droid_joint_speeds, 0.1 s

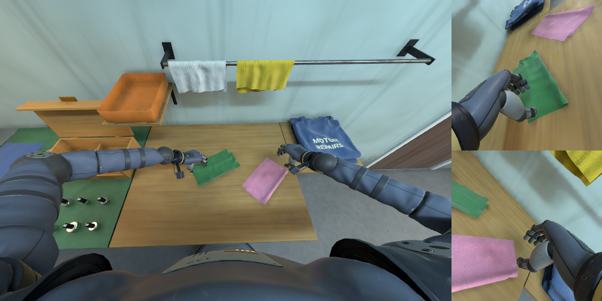R joints 17 67 -49 110 25 -30 44, 494 -298 942, 18 6 -98, 94 28 19, 45, tips 15 17 124, 21 77 126, 4 77 125, -12 77 122, -27 79 110. L joints 65 39 -109 85 83 -15 -16, 511 119 864, 3 -4 -100, -49 87 -5, 45, tips 15 -17 124, 21 -77 125, 4 -77 125, -12 -78 122, -28 -80 109. Torso joints 853. Base. Head -3 54. Camera 122 -3 1555, 58 -3 -81, -5 -100 0

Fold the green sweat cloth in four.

[-0.02, 0.00, 0.01, 0.02, -0.03, -0.01, 0.02, 0.52, 0.000, 0.000, 0.000, 0.000, 0.000, 0.000, 0.000, 0.000, 0.000, 0.000, 0.000, 0.000, 0.000, 0.000, 0.000, -0.09, 0.05, 0.05, -0.01, 0.06, 0.02, -0.14, 0.53, 0.000, 0.000, 0.000, 0.000, 0.000, 0.000, 0.000, 0.000, 0.000, 0.000, 0.000, 0.000, 0.000, 0.000, 0.000, 0.003, 0.000, 0.000, 0.00, 0.00, 0.00]
